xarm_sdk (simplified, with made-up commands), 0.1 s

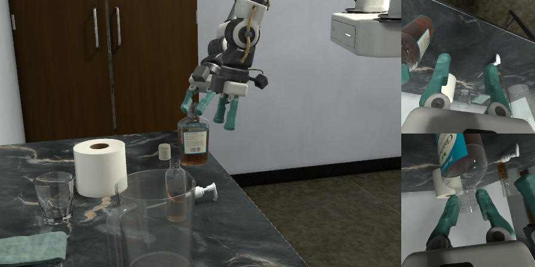R 534 175 150, 36 68 -64, -89 46 0, 23. L 455 257 141, 19 8 -98, -40 92 0, 50. Camera 419 1305 417, 8 -96 -28, -100 -8 -2
right.set_servo_cartesian([533.6, 174.6, 149.7, -179.8, 49.9, -117.5])
right.set_gripper_position(272)
left.set_servo_cartesian([454.6, 256.6, 140.6, -179.9, 12.2, -156.3])
left.set_gripper_position(590)

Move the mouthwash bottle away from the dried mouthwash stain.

right.set_servo_cartesian([519.0, 160.5, 156.6, -180.4, 50.9, -122.0])
right.set_gripper_position(741)
left.set_servo_cartesian([491.8, 258.1, 176.6, -180.0, 12.1, -156.3])
